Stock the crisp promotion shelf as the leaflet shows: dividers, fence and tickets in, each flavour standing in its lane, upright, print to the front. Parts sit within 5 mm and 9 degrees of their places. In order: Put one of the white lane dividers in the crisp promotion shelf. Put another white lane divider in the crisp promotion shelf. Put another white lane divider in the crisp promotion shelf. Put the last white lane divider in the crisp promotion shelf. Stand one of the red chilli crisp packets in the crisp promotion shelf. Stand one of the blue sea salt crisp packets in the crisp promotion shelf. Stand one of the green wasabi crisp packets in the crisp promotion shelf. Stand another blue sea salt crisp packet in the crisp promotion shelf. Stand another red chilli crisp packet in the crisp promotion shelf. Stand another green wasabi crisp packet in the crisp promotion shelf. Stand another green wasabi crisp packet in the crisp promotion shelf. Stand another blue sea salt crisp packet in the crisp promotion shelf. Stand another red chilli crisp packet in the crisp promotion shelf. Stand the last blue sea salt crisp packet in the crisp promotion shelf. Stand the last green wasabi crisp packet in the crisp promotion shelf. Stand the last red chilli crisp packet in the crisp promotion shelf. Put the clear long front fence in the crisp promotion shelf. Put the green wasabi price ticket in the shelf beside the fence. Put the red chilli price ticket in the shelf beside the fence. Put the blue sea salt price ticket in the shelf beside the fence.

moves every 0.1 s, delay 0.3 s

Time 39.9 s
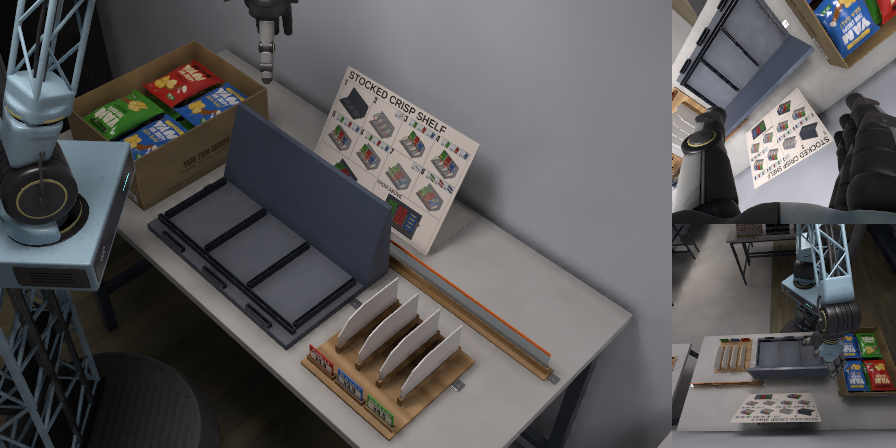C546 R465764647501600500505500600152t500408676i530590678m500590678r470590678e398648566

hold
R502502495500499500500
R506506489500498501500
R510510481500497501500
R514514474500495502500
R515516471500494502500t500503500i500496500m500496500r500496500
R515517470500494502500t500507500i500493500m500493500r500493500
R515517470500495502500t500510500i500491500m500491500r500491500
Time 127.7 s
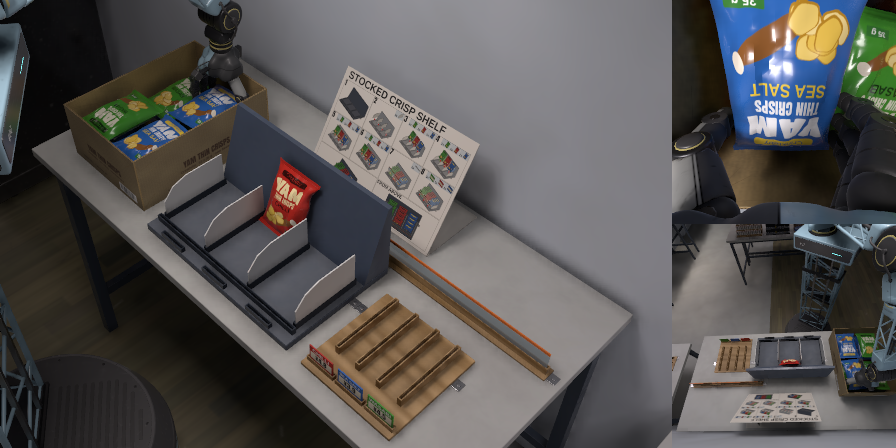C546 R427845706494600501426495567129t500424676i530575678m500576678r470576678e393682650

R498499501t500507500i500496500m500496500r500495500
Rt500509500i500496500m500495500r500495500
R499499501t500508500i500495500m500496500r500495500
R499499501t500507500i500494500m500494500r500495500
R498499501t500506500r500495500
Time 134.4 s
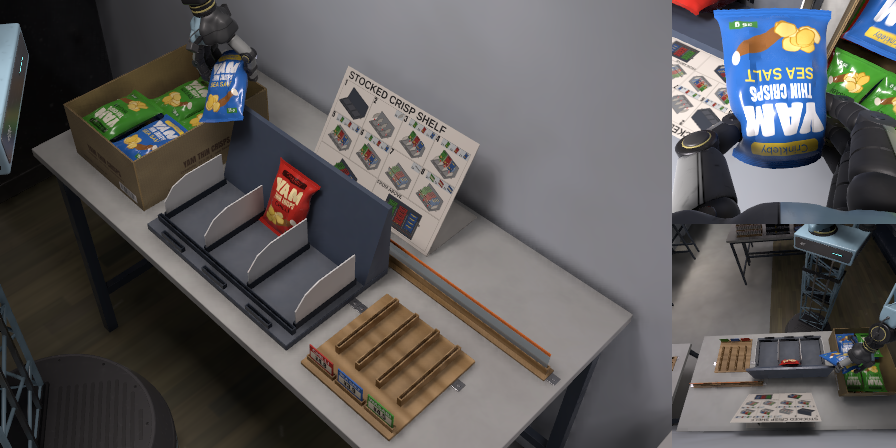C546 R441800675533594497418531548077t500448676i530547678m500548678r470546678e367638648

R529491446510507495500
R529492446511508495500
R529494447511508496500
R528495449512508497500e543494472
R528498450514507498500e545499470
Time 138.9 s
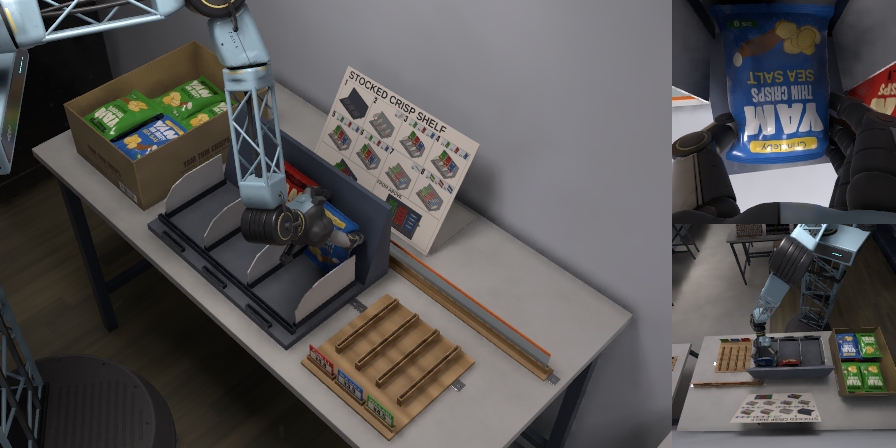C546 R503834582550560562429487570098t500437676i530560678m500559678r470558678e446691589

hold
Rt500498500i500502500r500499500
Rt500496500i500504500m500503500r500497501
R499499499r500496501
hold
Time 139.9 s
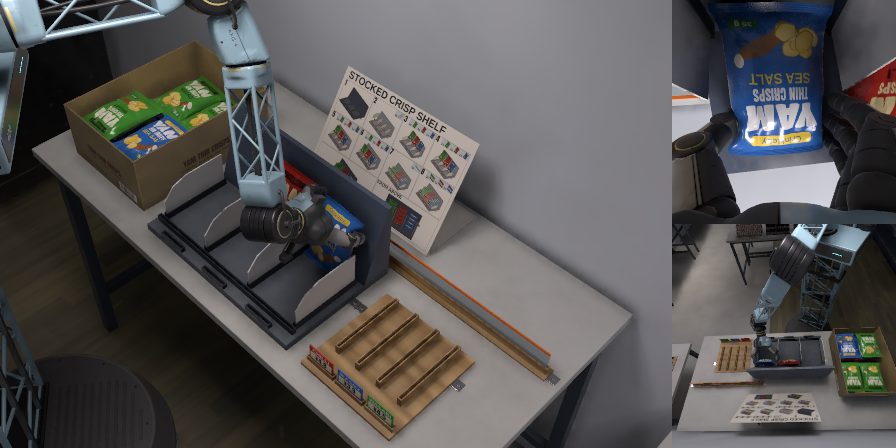C546 R502834582550561562430487570110t500432676i530566679m500565678r470566678e445691589

hold
hold
hold
Rt500498500i500501500m500501500r500501500
R500500499t500495500i500505500m500505500r500504500
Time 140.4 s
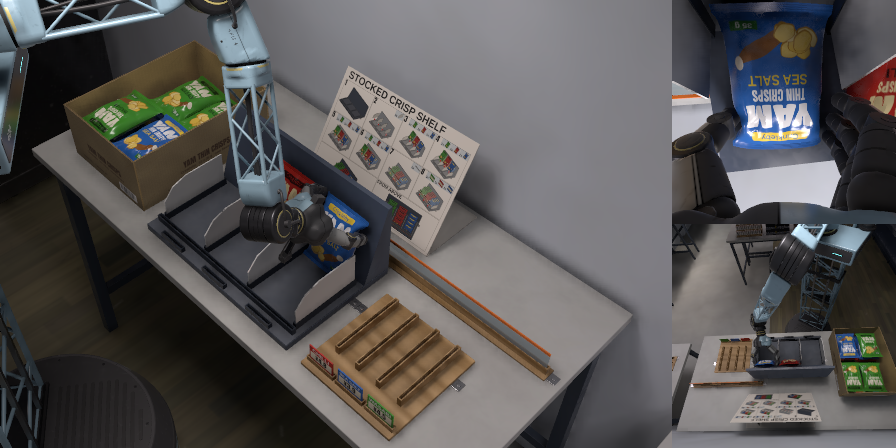C546 R502833582550561562430487570120t500427676i530571679m500571679r470571678e445690589

Rt500494500i500506500m500506500r500505500
R499499499
Ri500502499m500502499
R500500500
hold
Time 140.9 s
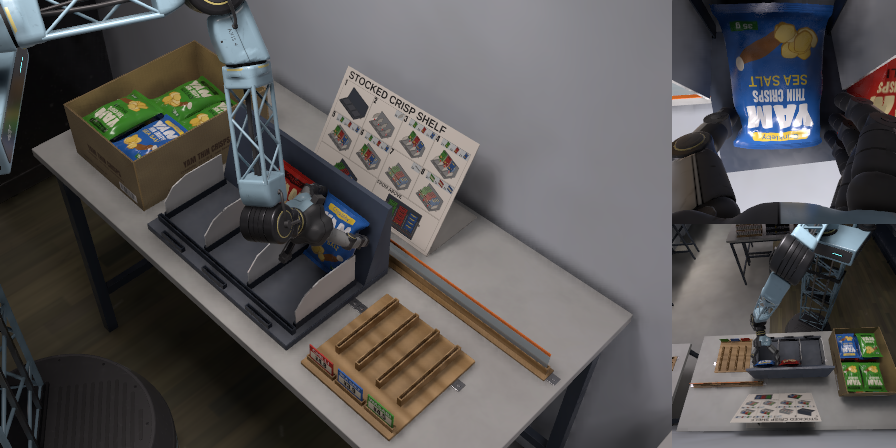C546 R502833582550561562430487570130t500422676i530575679m500575679r470575678e445690589

R500500500
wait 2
R496493495
R492485490
R486477485499500500500
R482472484498498500500
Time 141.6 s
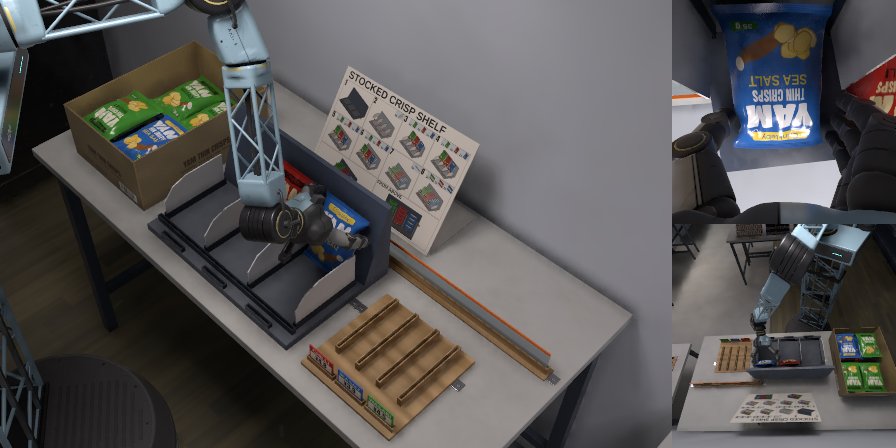C546 R502833582550561562430487570132t500421676i530577678m500576678r470576678e445690589

R477474492495494502500
R472477504492489503500t500503500i500498500m500497500r500499500e486475524
R463477516489482504500t500507500i500494500m500494500r500496500
R455476524486476504500t500510500i500491500m500491500r500492500
R452478528486471502500t500510500i500489500m500490500r500490500
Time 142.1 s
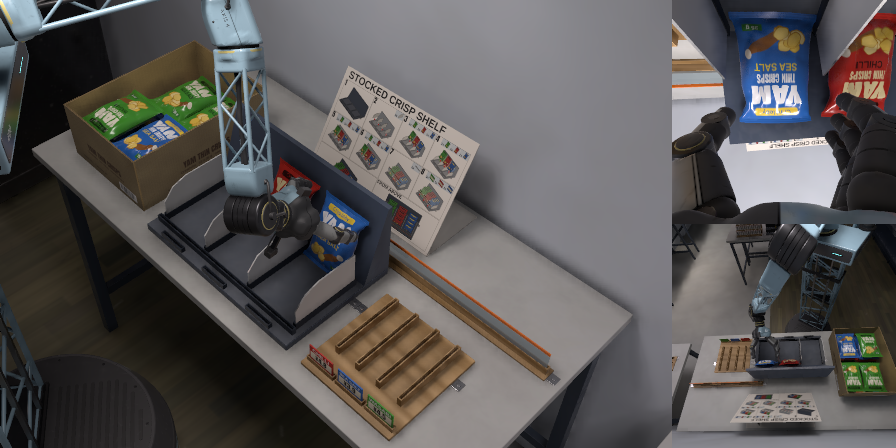C546 R493822576547564561427489568132t500421676i530577678m500576678r470576678e444679590

R452480532487468500500t500508500i500494500m500494500r500491500
R454484536488467499500t500506500i500495500m500495500r500496500e459483549
R455487539490467499500t500496500i500498500m500498500r500501500e456487549
R455490541491466498500t500498500i500496500m500496500r500498500
R455492542492466496500i500499501m500499501
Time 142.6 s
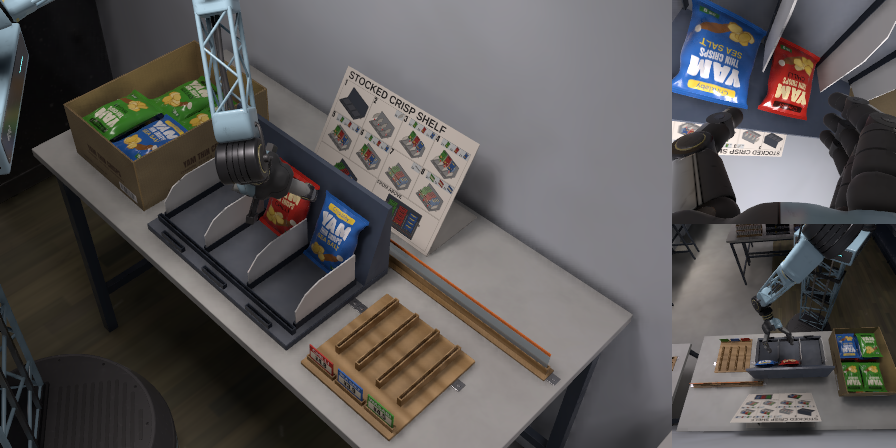C546 R469810588518580558405499531111t500432676i530565678m500565678r470566678e428664613

R456495543493467495500t500504500
R457496543493467495500i500499500m500499500r500499500e443492539
R458498544494468495500t500502500i500499500m500500499e441495537
R458500544495468495500t500501500i500501500m500501500e445489528
R457501544495468494500t500502500i500501500m500501500e451480517
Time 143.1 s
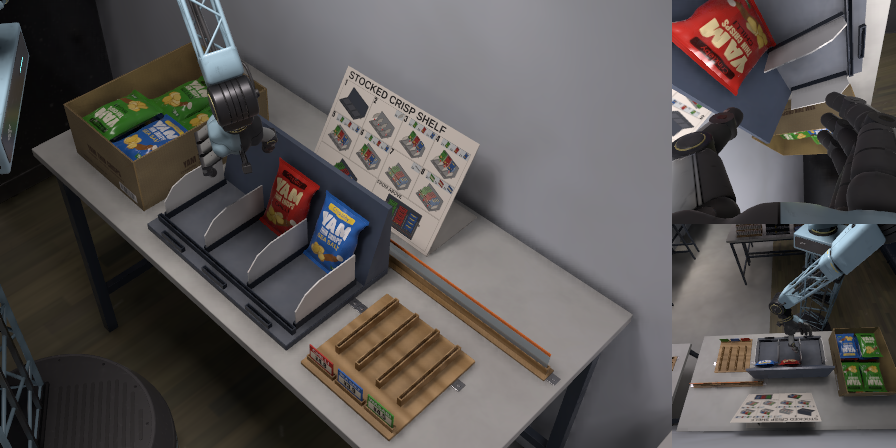C546 R444805610491589546405506469108t500431676i530563678m500563678r470563678e403657637

R457502545496468493500
R456503546496467493500
R454506546496467493500
R454507545497468493500e436500516
R455507544498468492500e434503513
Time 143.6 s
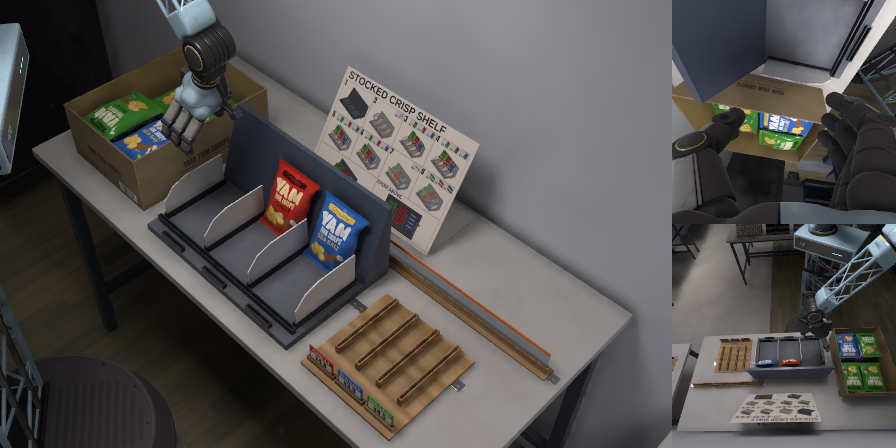C546 R421805634479594526441510420106t500434676i530563678m500563678r470563678e373650652

R454508543499467492500e436504509
R453510543499467492500e437506506
R454511543499468491500e438508503
R454512542500468491500e440510500
R456512539500470492500e446510497
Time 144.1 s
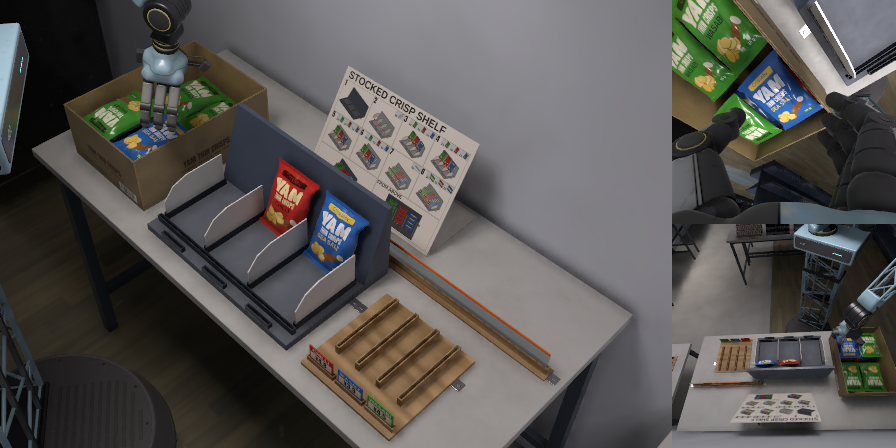C546 R396809659483598508502509400105t500435676i530563678m500563678r470563678e337651660

R460512535501473493500e453511496
R470509527501479494500
R481506517501487496500
R490503508501493498500
R496502503
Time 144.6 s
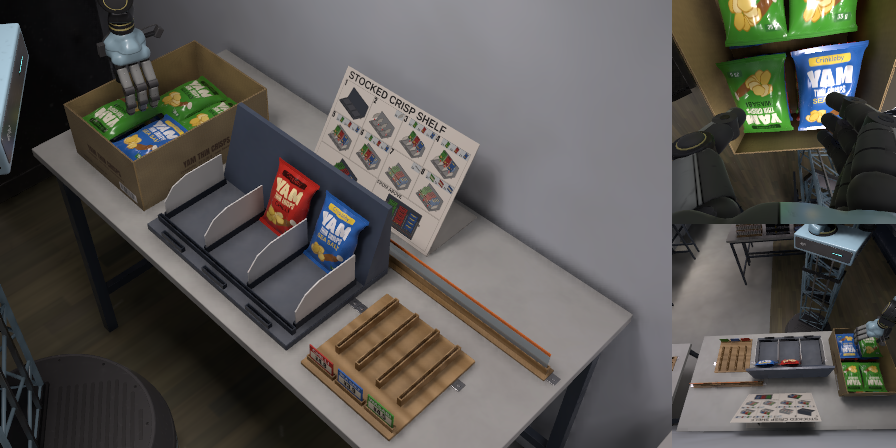C546 R372816681496600501558503419105t500435676i530563678m500563678r470563678e306656660

hold
R500500500500500500500
hold
hold
hold
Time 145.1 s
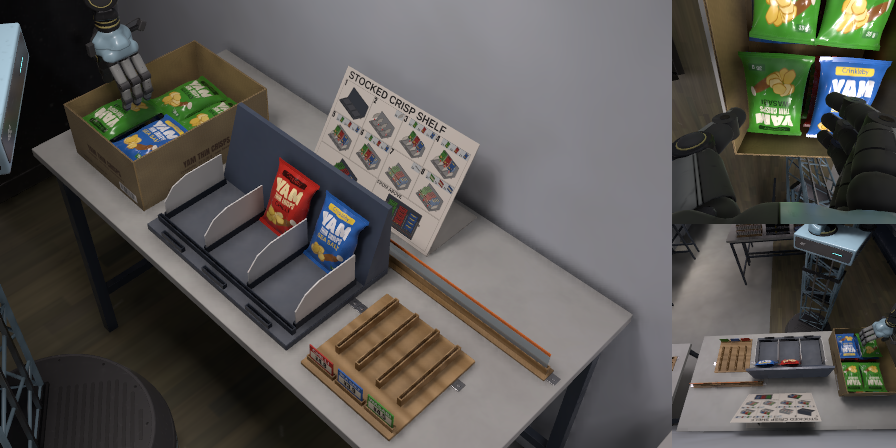C546 R366818686500600501569500428105t500435676i530563678m500563678r470563678e300658659

R496505496501500501500t500499500i500501500m500501500r500501500
R492511492503500503500
R487519487504500504500
R483525483505501505500e515505505
R481527483505501506500e512511506
R483527485505500505500e510518507
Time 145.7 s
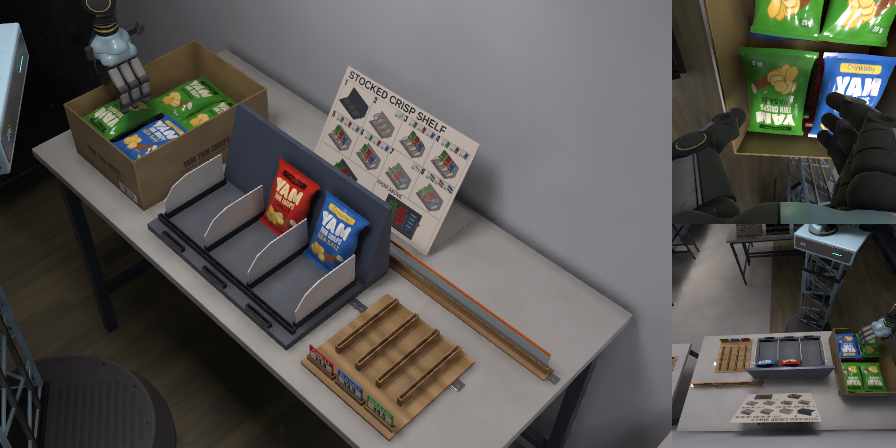C546 R364820685498600503569503428105t500435676i530563678m500563678r470563678e302658660

R489524492503500503500e505519506
R495521497e503519505
R497518500501500501500e501517504
R499515501
R500508501
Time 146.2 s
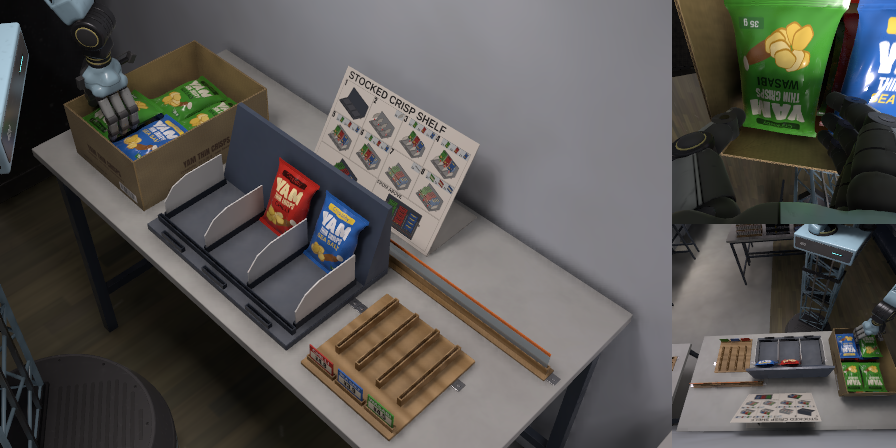C546 R356834678491599511568514428106t500435676i530563678m500564678r470564678e307665663

Rt500502500i500499500m500498500r500499500
R502500497i500500499m500499500
R505500494t500505500i500498500m500497500r500498500
R507500493t500508500i500497500m500496500r500496500
R506499493501500501500t500509500i500496500m500496500r500496500
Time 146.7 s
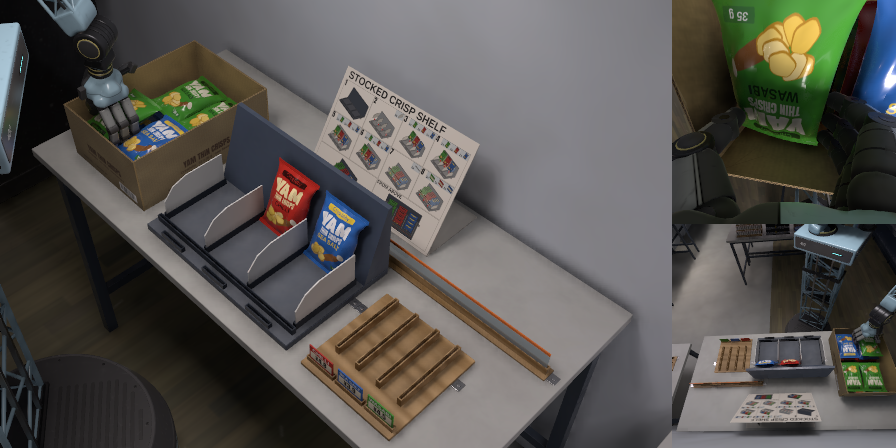C546 R355841678490599511568515428106t500435676i530563678m500564678r470564678e308671664

R506499493m500496500r500496500
R506500494t500506500i500497500m500497500r500496500
R506500494501500501500t500505500i500497500m500497500
R506500494t500505500i500497500m500497500r500496500
R504500495t500505500i500497500m500496500r500496500
